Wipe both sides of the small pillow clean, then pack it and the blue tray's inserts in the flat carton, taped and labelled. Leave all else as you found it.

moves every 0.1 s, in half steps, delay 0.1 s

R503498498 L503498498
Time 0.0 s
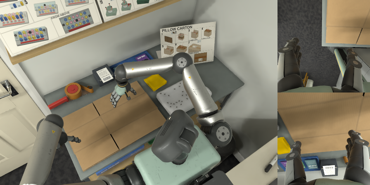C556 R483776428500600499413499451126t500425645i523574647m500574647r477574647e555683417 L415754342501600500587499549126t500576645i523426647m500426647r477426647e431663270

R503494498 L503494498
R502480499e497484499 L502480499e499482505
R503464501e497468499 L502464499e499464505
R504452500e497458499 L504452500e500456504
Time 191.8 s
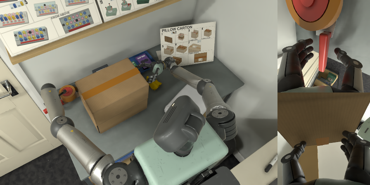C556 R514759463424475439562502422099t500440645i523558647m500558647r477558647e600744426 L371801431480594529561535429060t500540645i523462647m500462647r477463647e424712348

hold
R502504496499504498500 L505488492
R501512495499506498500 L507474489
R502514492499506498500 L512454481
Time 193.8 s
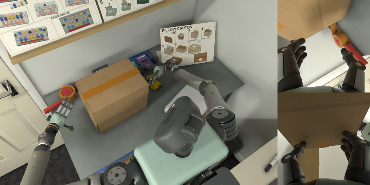C556 R513762462421476444558500419099t500440645i523558647m500558647r477558647e603745425 L403768406520525595444582490100t500559645i523442647m500442646r477442647e406711272

L537482487553548534500
L532486490556546532500
L526490494560546530500
L523496496555540526500
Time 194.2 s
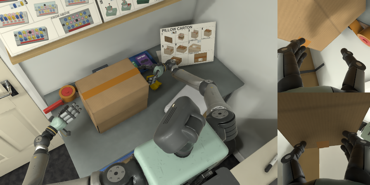C556 R513762463421476444558500419099t500440645i523558647m500558647r477558647e603745425 L412763403551498586431558543100t500559645i523442647m500442646r477442647e405719281

L521500497546532519500
L519498496541528518500
L521498499542530519500
L525498503544530518500
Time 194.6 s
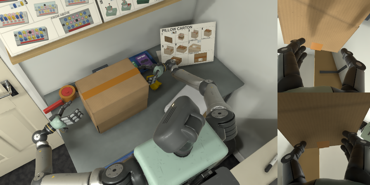C556 R513762463421476444558500419099t500440645i523558647m500558647r477558647e603745425 L416762402574481565440524576100t500559645i523442647m500442646r477442647e411738297

L533502508530522512500
L537498515515510505500
L528496511
hold
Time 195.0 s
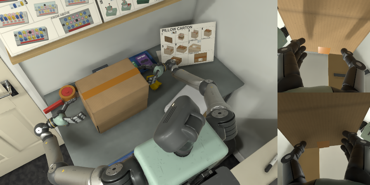C556 R513762463421476444558500419099t500440645i523558647m500558647r477558647e603745425 L423762404585476547451500587100t500559645i523442647m500442646r477442647e419749310

L502498499
hold
hold
hold
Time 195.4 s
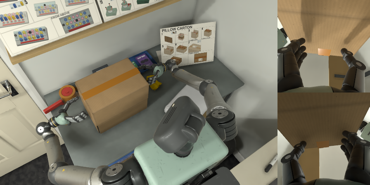C556 R513762463421476444558500419099t500440645i523558647m500558647r477558647e603745425 L423762404585475547451500587100t500559645i523442647m500442646r477442647e419749310

hold
R502498499 L503498501
L501498502
hold
hold
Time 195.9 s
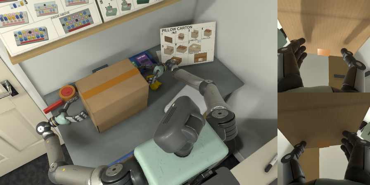C556 R513762463421476444558500419099t500440645i523558647m500558647r477558647e603745425 L423762405585475547451500587100t500559645i523442647m500442646r477442647e419749311

L504498500
R499498494 L507498500
R494498490 L511496503
R487498487 L517496506
R482498485 L521496508e505502513
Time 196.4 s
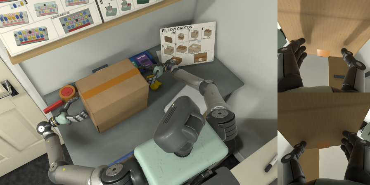C556 R513762462421476444558500419099t500440645i523558647m500558647r477558647e603745425 L424762405585475547451500587100t500559645i523442647m500442646r477442647e419749311

R484498489498500501500 L517498506
R490498492 L512498504
R492498491 L511496503
hold
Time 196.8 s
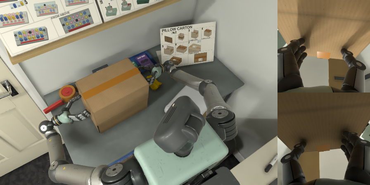C556 R510762461421476444558500418100t500440645i523558647m500558647r477558647e602745425 L427762407585476548451500587100t500559645i523442647m500442646r477442647e419749312

Lt500501499
hold
R494496490
R494482490t500500501 L511482503t500501500i500501500
R494466490 L511466503499500498500
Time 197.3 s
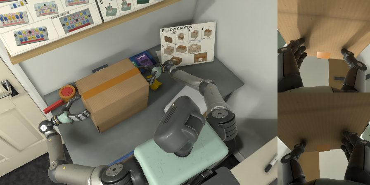C556 R510762461421476444558500418099t500440645i523559646m500558647r477558647e603745426 L427761407585476548451500587100t500559644i523441647m500442646r477442647e419748312

R494446490495498499500 L510446501495500496500
R492436491490498494500 L510434501490502492500i500501500
R491448489477498486500 L507446500478502483500t500501500
R488466488463498478500 L505466501464500475500
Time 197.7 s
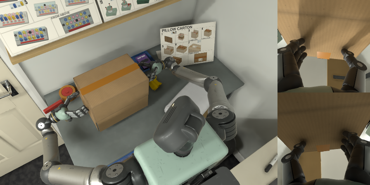C556 R509751461419476446557489419100t500439645i523558647m500558647r477558647e611738428 L426750407583476550451511587101t500560644i523442646m500442646r477442647e412739307

R487478489454498474500 L503478501457500470500
R484482489451498473500 L502484499454502469500t500501501
R484492489452498470500t500502500 L502494499453502468500i500501501
R483498487452498470500 L501498497453500468500t500500501i500500501
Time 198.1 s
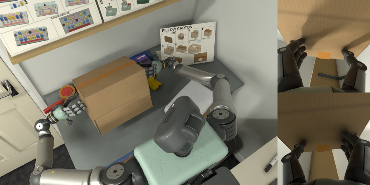C556 R508748460414477454552454428101t500439645i523558647m500558647r477558647e617735427 L424747406578476557457545578102t500561645i523443646m500442646r477442647e409732301

R482504485450498471500 L500504496453500468500
R479510485450498471500e507496500 L498510497453500468500t500499500e495482480
R479516485452498470500 L497518495451500469500i500499501e496484486
R479518485452500470500 L498520497453500468500
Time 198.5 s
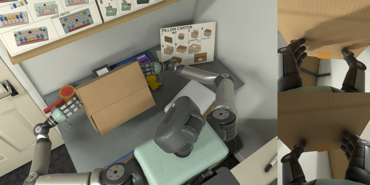C556 R505750459410482461537421451100t500439645i523558646m500558647r477558647e622733427 L422750405573481566471579554102t500561645i523443647m500442646r477442647e407727293

R481524483450500471500t500503501 L498524497453500468500t500498501
R481528483450500471500 L499528494451500469500
R480528482452498470500 L499530494451500469500i500499500
R480530482451498469500 L499532494453500468500
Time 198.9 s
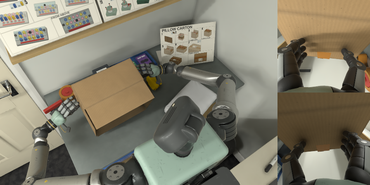C556 R502757458406490467516403484100t500440645i523558646m500558647r477558647e624732426 L419756403569489571492597522101t500560645i523442647m500442646r477442647e406724288

R480534482451500469500 L499534494453500468500t500498500
R480536482449500470500 L499536494451500469500
R481536483450500471500t500503500i500499501 L499536494451500469500
R481536483452500470500e479504508 L499536494453500468500i500499500
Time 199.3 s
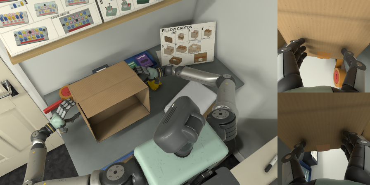C556 R499766456405502469490404524100t500440645i523558647m500558647r477558647e623733426 L416765401568501573519596481101t500560645i523442647m500442646r477442647e406722284

R482534481452498470500e476504507 L500536493453500468500
R482532481449498470500e473502509 L500534493453500468500
R482530481449500470500e474506506 L500530493451500469500
R483528482452500470500 L500528493453498468500
